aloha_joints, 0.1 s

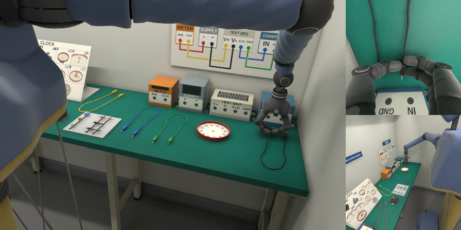R joints 90 75 -121 74 -57 7 14, 637 -850 19, 4 -1 -100, 22 98 0, 4, tips 0 -15 158, 15 10 159, -15 13 159. Torso joints 802. Base. Camera -487 -603 660, 87 15 -47, 19 -98 4
[1.576, 1.307, -2.117, 1.292, -0.998, 0.124, 0.248, 0.02, 0.000, -0.015, 0.158, 0.015, 0.010, 0.159, -0.015, 0.013, 0.159, 0.802, 0.000, 0.000, 0.000]

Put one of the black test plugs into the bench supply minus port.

[1.641, 1.347, -2.081, 1.366, -1.095, 0.083, 0.261, 0.00, 0.000, 0.003, 0.145, 0.015, -0.005, 0.150, -0.015, -0.003, 0.151, 0.802, 0.000, 0.000, 0.000]
